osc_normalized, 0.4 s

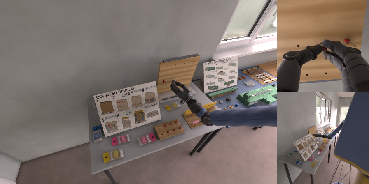R 866 -365 945, 97 24 -1, -23 96 18, 0, tips 0 -12 176, 15 8 178, -15 10 178. Base. Camera 137 -15 1596, 71 -5 -70, -8 -100 -1

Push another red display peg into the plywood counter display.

[0.093, -0.032, -0.011, 0.002, -0.020, 0.035, 1.00, 0.000, 0.000, 0.000, 0.000, 0.000, 0.000, 0.000, 0.000, 0.000, 0.000, 0.000, 0.000]
